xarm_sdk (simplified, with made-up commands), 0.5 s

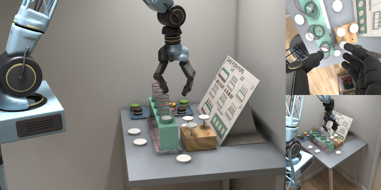R 626 16 252, 3 -1 -100, 83 -56 3, 54, tips 0 -39 176, 30 37 178, 0 38 178, -30 37 178. Base. Camera -35 -1367 761, 34 88 -33, 93 -37 -4
arm.set_servo_cartesian([626.4, 16.0, 251.5, 178.0, -0.6, 55.7])
arm.set_gripper_position(299)
arm.move_thumb(0.0, -39.3, 176.2)
arm.move_index(30.3, 37.1, 178.1)
arm.move_middle(0.0, 37.5, 178.5)
arm.move_ring(-30.3, 37.3, 177.9)
base.move(0.0, 0.0, 0.0)

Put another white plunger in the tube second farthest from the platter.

arm.set_servo_cartesian([671.8, -22.8, 164.5, 177.9, 0.3, 21.0])
arm.set_gripper_position(302)
arm.move_thumb(0.0, -39.6, 176.3)
arm.move_index(30.3, 37.2, 178.0)
arm.move_middle(0.0, 37.1, 178.5)
arm.move_ring(-30.3, 37.4, 177.9)
base.move(0.1, 0.0, 0.0)
